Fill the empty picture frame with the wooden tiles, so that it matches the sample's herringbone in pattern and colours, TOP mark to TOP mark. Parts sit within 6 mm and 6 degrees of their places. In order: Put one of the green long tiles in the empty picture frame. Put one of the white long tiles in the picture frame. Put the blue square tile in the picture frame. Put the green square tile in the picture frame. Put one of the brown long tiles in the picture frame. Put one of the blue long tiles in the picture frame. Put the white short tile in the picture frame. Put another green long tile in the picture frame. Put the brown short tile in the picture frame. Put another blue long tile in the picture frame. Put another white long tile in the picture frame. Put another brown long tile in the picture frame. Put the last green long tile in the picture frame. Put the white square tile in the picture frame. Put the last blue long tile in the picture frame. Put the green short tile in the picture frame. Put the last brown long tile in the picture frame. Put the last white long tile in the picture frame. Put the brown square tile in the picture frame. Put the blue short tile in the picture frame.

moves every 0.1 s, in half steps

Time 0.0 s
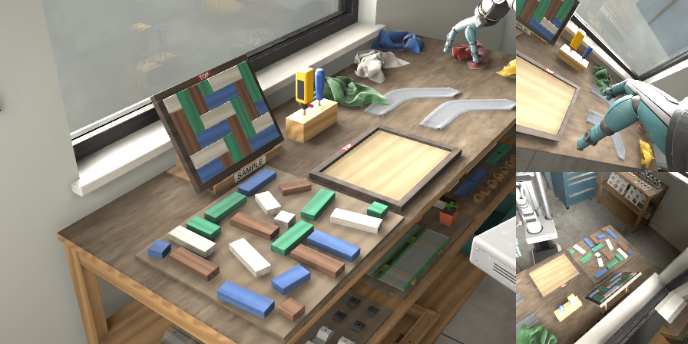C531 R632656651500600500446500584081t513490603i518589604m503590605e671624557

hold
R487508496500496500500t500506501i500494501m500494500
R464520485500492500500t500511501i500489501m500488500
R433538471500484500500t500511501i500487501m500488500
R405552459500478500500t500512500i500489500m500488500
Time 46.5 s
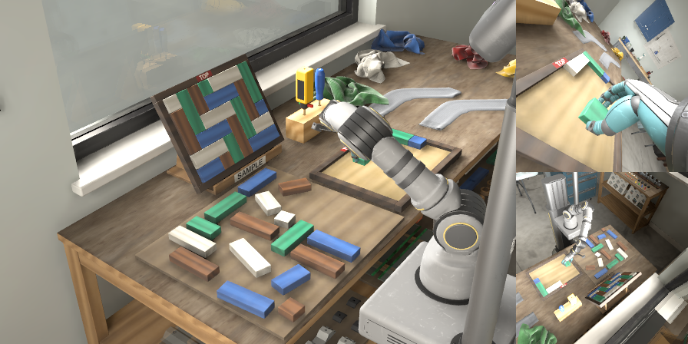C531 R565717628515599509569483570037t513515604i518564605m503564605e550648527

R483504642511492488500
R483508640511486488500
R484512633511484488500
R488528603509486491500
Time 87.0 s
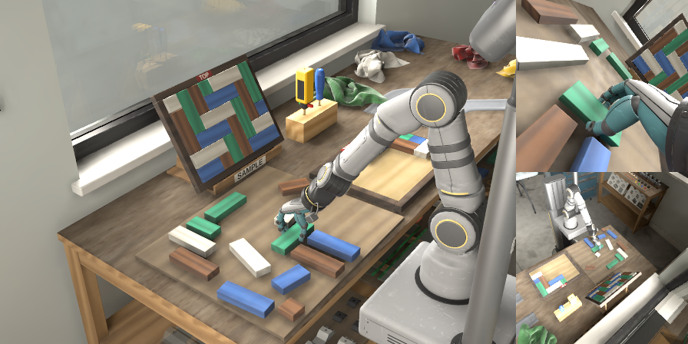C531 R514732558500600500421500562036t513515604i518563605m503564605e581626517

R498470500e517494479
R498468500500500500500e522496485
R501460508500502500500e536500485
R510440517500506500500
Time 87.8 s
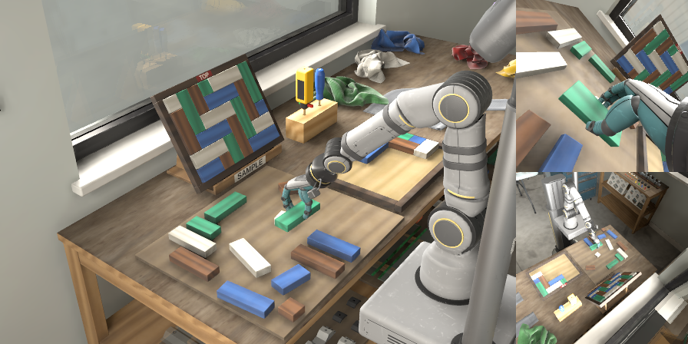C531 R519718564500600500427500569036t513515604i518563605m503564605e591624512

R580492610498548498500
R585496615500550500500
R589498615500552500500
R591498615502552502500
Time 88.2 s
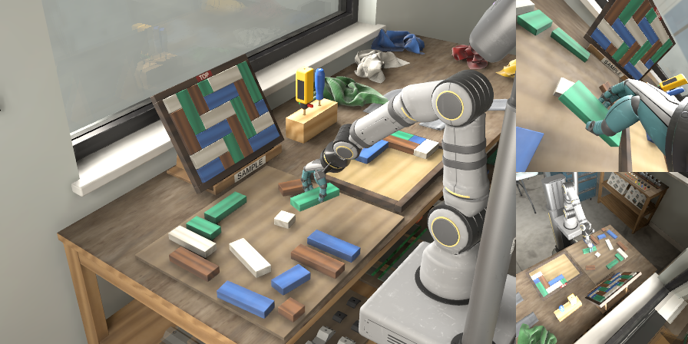C531 R531717581500600499448501585036t513515604i518563605m503564605e591624514

R593500614502552502500
R592500612504552501500
R594500610506552501500
R594498610508550501500
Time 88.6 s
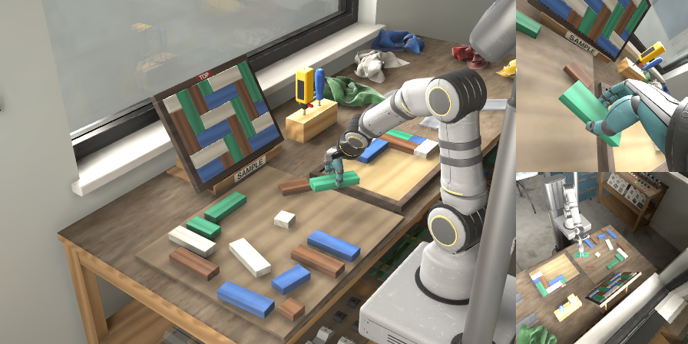C531 R545717598499600501473499596036t513515604i518563605m503564605e589625519

R596498608508550501500
R595498606510550499500
R597498604510550499500
R597498602512550498500
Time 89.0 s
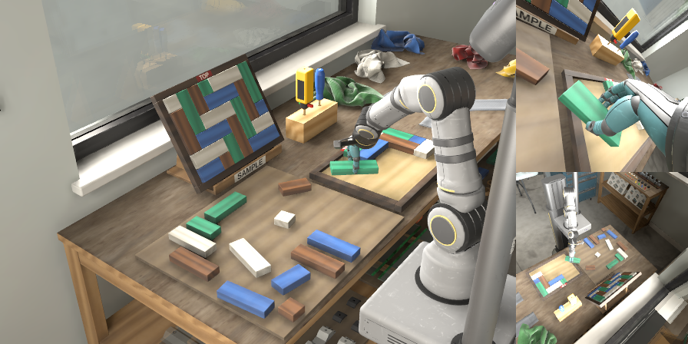C531 R560717615500600505500495600036t513515604i518563605m503564605e586627526

R599498601514550498500
R599500599516550498500e475528556
R598500597516550496500
R598500595517548494500
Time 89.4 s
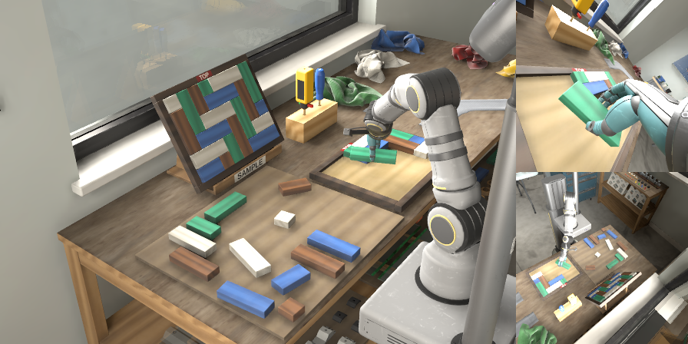C531 R576717630503599512527488596036t513515604i518563605m503564605e582631534

R598500593517548492500
R597500592519548491500
R597504590519548489500
R585516577515540492500
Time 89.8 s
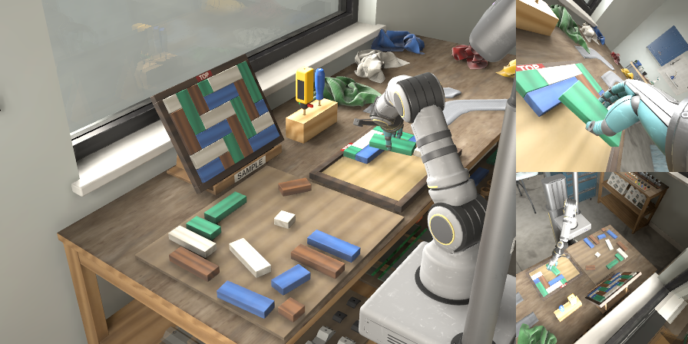C531 R592717645511598519550479584036t513515604i518563605m503564605e578638545

R563534558511530492500
R537540535507518495500
Rt500514497
hold
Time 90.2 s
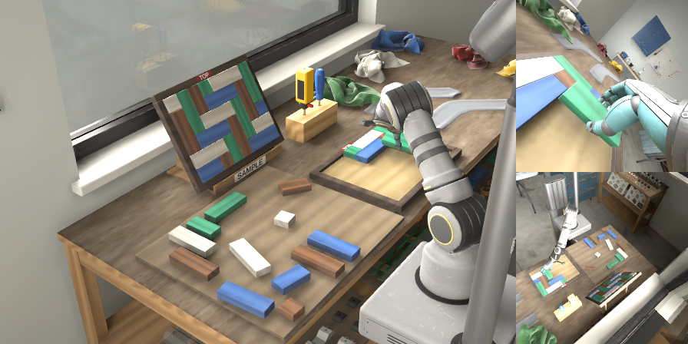C531 R600722652517596521560473576036t513515604i518563605m503564605e575646552

hold
hold
hold
R500516502500500502500
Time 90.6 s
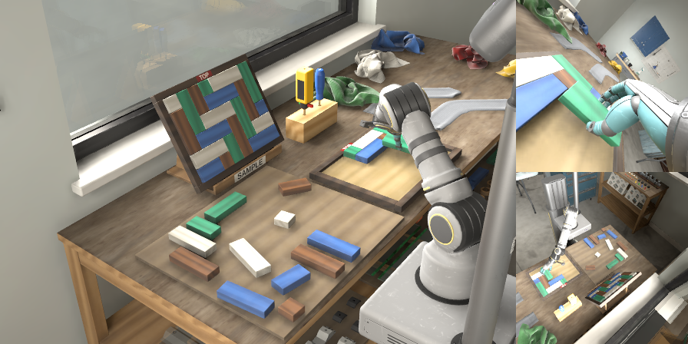C531 R600723653517596522560472575036t512514604i518563605m503564605e575647552

R502530502
R501538504
R497536505
R495528505
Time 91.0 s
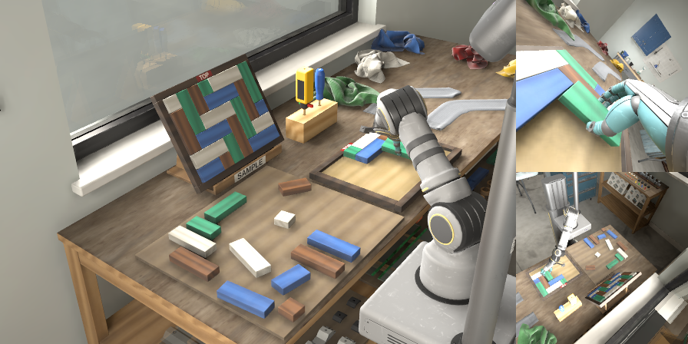C531 R600728653516596522560473575036t512514604i518563605m503564605e574649554

R495522505t501511498i500494499m500496499
Rt500504500i500498500m500499500
R498508502t500499500i500501500m500501500
R501502504t500499500i500501500m500501500
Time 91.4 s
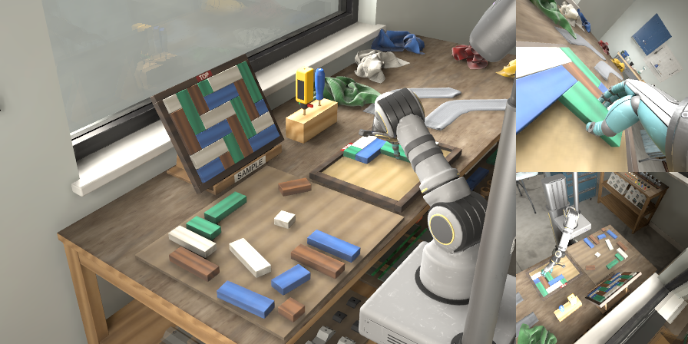C531 R600731654516596522560473575039t512513604i518565605m503565605e573651555

R503500506t500498500i500502500m500502500
R507500509t500498500i500502500m500503500
R510498511t500495500i500505500m500505500
R512500512t501496500i500505500
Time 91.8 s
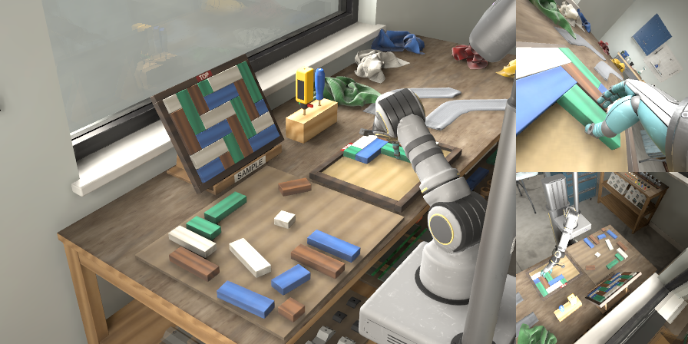C531 R601731655516596522560473575045t512509604i518567605m503568605e573652556

R512500514i500506500m500505500
Ri500502500
Rm500501500
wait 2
Rt500501500
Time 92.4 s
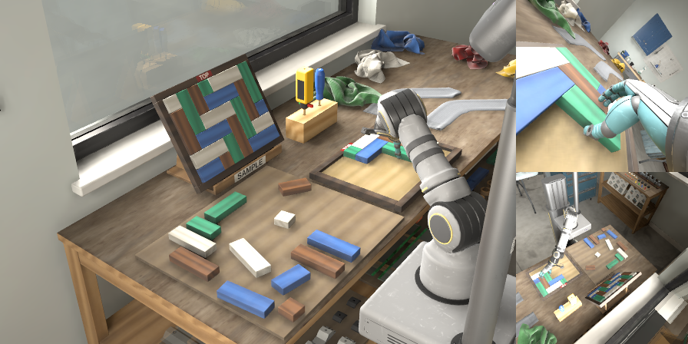C531 R602731656516596522560473575051t513507604i518571605m503571605e575653557

R502500502
hold
R502498502
Rt500502500
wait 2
R500476498t500503500
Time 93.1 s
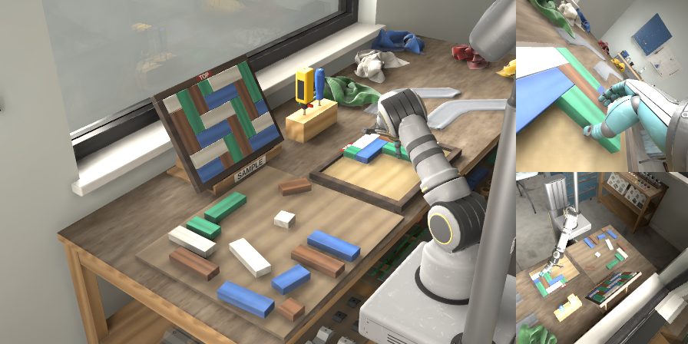C531 R602730656516596522560473575052t513507604i518571605m503571605e575653557

R493452493500498502500t500502500i500501500m500501500
R467434480498490502500
R437434466495478505500
R403454453491468505500t500499500e510438444
